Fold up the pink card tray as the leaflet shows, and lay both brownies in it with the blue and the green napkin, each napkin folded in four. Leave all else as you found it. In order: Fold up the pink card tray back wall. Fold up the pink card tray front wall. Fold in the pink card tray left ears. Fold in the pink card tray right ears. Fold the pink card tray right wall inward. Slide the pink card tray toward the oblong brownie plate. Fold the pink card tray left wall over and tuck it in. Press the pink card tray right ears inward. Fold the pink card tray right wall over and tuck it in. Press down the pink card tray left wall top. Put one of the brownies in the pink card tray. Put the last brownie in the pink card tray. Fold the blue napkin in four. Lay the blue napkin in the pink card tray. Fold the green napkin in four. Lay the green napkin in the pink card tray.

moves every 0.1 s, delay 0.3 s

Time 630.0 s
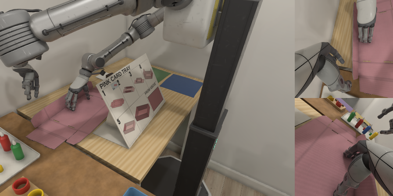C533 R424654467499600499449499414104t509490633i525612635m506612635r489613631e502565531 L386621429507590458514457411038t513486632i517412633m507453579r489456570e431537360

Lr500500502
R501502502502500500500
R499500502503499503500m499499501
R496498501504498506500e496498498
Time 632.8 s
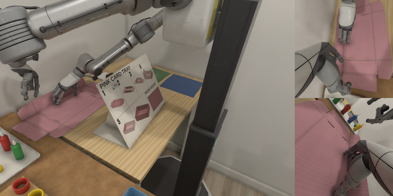C533 R402654476472595513439493421104t509490633i525612635m507612635r489613631e503569522 L385621428504591458508458410042t512489631i516409632m507453580r489456571e431535359

R517498520496497497500 L509502492499516500500
R517499521496497497500 L509503492499517500500
R517499520496497496500 L509503492500517500500
R517497519496496496500 L509503491500516500500
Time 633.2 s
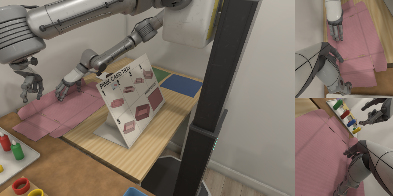C533 R407649477473596510440492420104t509490633i525612635m507612635r489613631e507569532 L388623425495591458490458410042t512489631i516409632m507453580r489456571e432534357

R517497519496496496500 L509503491500516500500
R517498520496497497500e496478524 L509503491500516499500
R518498520496497497500e495477523 L509503492500516499500
R518498520496497496500e494476520 L508503492500516500500
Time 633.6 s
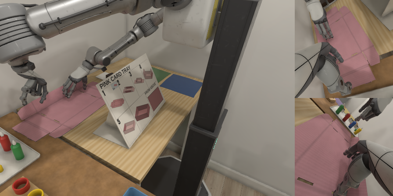C533 R415648486478597503444489418104t509490633i525612635m507612635r489613631e508565544 L391625421484591461466458416042t512489631i516409632m507453580r489456571e432533355

R517498520496497496500e493476517 L509503492500516500500
R517498519497497496500e494478515 L509502491500516500500
R517497519497496496500 L508503491500516500500
R518497518496496496500 L508503492500516500500
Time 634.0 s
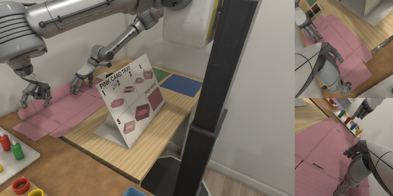C533 R422648495482598496447487416104t509490633i525612635m507612635r489613631e508557554 L393627418475591466447458426042t512489631i516409632m507453580r489456571e433532353

R518497519496497497500 L508503492499516500500
R518498519496497497500 L509502492499516500500
R517498520496496496500 L509502491500516500500
R516499518497497496500 L508503491500515500500
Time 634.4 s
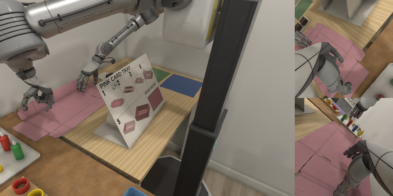C533 R428648502487599490451485414104t509490633i525612635m507612635r489613631e509551561 L396628414468591473431458441042t512489631i516409632m507453580r489456571e434531351

R511505511498498498500 L508503490500515500500
R505510504 L508504491500516500500
R502510500 L509505494500516500500
R500505500 L510507498500515500500
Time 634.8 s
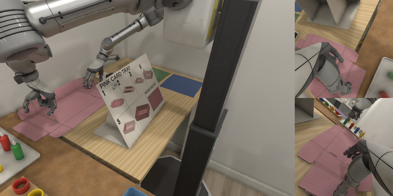C533 R435648510491599485454483413104t509490633i525612635m507612635r489613631e517554566 L399630411463591481419458458042t512489631i516409632m507453580r489456571e435530349

R501503500 L510507499500515500500
R502502500 L510508500500515500500
R502501500 L510508499500515501500
L511508499500515501500
